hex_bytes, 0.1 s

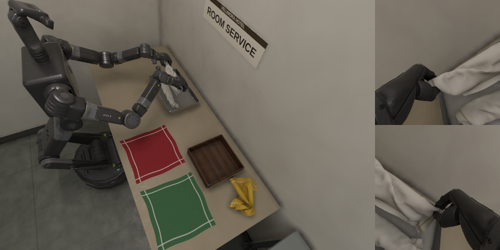R 28 936 940, 21 97 11, 87 -24 43, 0, tips 16 45 121, 21 60 125, 4 59 124, -13 54 122, -27 56 109. L -75 934 1147, 22 97 11, -87 24 -43, 0, tips 15 -49 121, 20 -60 126, 3 -57 124, -13 -52 122, -28 -54 110. Base. Camera 1875, 7 82 56, 100 -8 0

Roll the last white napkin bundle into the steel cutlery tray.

7F9801803800800800FFF8008008008008008008008008008008008008008008008077FE801800800800FFC80080080080080080080080080080080080080080080082D7EE801
